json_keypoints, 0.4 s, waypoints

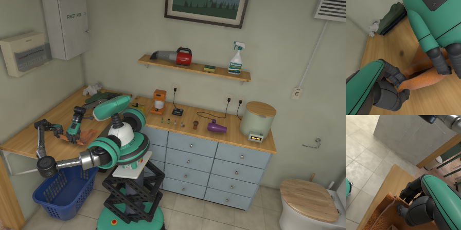R 400 55 928, 0 -6 -100, -2 100 -6, 5, tips 16 40 122, 21 61 125, 4 61 125, -13 57 122, -28 58 109. L 540 63 927, 1 -10 -100, -12 99 -10, 3, tips 17 -43 121, 21 -62 125, 4 -59 124, -13 -57 122, -28 -59 109. Base. Camera -540 1129 2011, 20 -83 -52, -95 -30 10
{"right": {"points": [399.8, 62.1, 1048.2, 400.5, 42.4, 929.1, 399.9, 67.8, 927.6], "thumb": [16.1, 40.2, 122.0], "index": [21.1, 60.6, 124.8], "middle": [3.9, 60.7, 124.6], "ring": [-12.8, 57.4, 122.3], "little": [-27.8, 58.3, 109.4]}, "left": {"points": [538.4, 74.8, 1046.8, 538.7, 74.5, 926.2, 541.5, 51.9, 928.4], "thumb": [16.5, -42.6, 121.0], "index": [20.7, -61.7, 125.0], "middle": [3.9, -59.4, 124.5], "ring": [-12.7, -56.5, 121.9], "little": [-27.9, -58.8, 109.1]}, "base": [0.0, 0.0, 0.000]}

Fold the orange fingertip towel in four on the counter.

{"right": {"points": [404.1, 40.8, 1097.6, 404.9, 22.1, 978.7, 404.4, 42.1, 977.2], "thumb": [17.3, 54.5, 116.3], "index": [20.5, 49.6, 120.8], "middle": [4.2, 56.3, 122.7], "ring": [-12.7, 56.1, 121.8], "little": [-27.7, 58.2, 109.4]}, "left": {"points": [543.6, 61.5, 1095.1, 545.6, 51.9, 975.1, 548.0, 32.4, 978.3], "thumb": [17.6, -55.6, 116.0], "index": [20.7, -48.7, 121.0], "middle": [4.0, -55.7, 123.1], "ring": [-12.6, -56.3, 121.8], "little": [-27.9, -57.8, 109.1]}}
